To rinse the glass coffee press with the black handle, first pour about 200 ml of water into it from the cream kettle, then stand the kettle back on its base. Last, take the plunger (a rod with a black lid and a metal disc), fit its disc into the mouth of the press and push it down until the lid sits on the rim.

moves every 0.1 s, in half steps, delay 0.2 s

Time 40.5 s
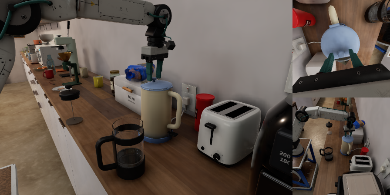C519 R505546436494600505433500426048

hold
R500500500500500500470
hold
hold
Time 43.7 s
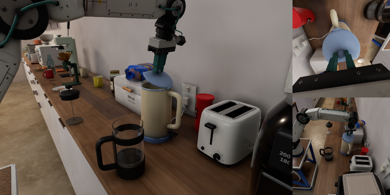C519 R510537432482597516433500425023

R520484481511500512500
R520486481511500512500
R518490482508502510500
R515492484508502508500
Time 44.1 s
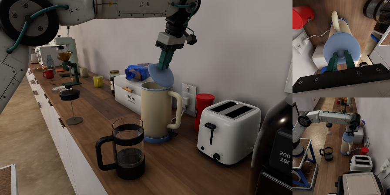C519 R514533428473593524433500425023

R513496487506500507500
R512496489505500505500
R508498492503500503500
R503498497502500502500
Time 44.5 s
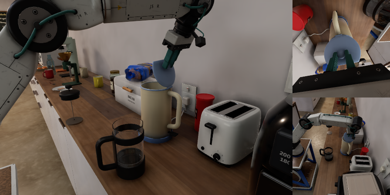C519 R518531425467589530433500426023

hold
hold
R500498500
R503498497
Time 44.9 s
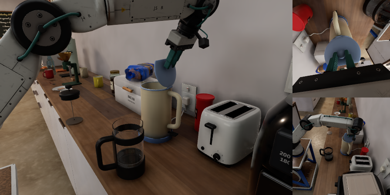C519 R519531424465588531433500426023

R507498494
R508498492
R508498492500500502500
R508498492
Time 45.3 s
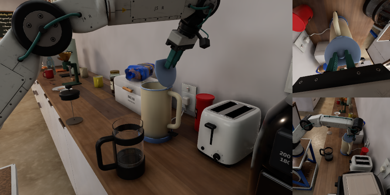C519 R520531423465588532433500426023

R508498492502500502500
R508498492
R508500492
R508498492
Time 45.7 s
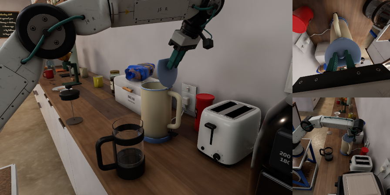C519 R521531421464587532433500426023

R508498492
R508498492502500502500
R507498492
R508500492
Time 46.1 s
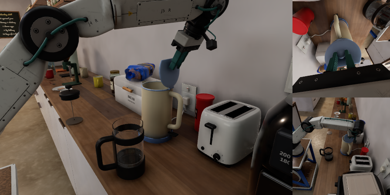C519 R523531420464587533433500425023

R508500492
R507500492
hold
R500498500500500500500
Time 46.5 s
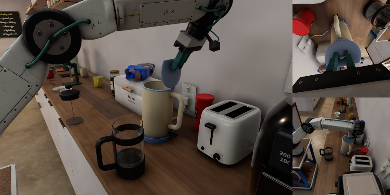C519 R525532418463587533433500426023

hold
hold
R496498501
R491496506
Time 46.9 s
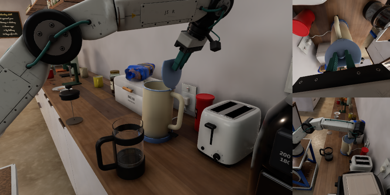C519 R525532418463587533433500426023

R490494508498500498500
R490494510
R490494508
R491494506500500500500
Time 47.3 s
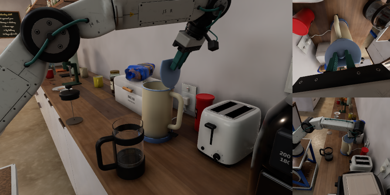C519 R524531419463587533433500426023

R493494506
R495494505500500500500
hold
hold
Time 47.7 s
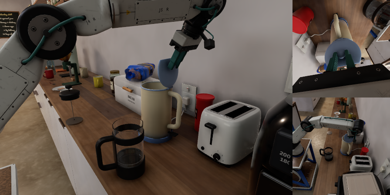C519 R522531421464587532433500426023

R500496498
hold
R500498500500500500521
R500498500
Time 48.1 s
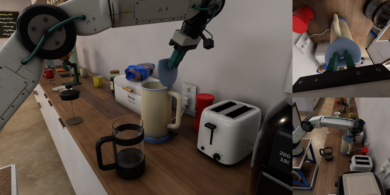C519 R521531421464588532433500426023

hold
hold
hold
hold
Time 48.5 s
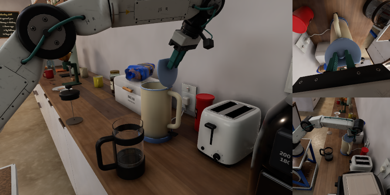C519 R521531421464588532433500426025

hold
hold
R508486488494500493540
R519470473486500485540
